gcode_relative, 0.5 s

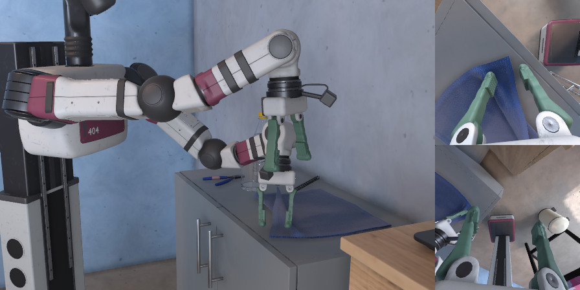R 595 -86 232, 9 -3 -100, -30 -95 0, 100. L 519 103 30, 6 -26 -96, -97 -22 0, 44. Camera 825 -977 457, -38 90 -21, 92 39 0

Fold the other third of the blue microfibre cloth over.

T1 G91 G1 X0.0 Y-0.1 Z0.0
T2 G91 G1 X8.1 Y2.0 Z-10.2 A0.1 B0.0 C-0.1 S26.5
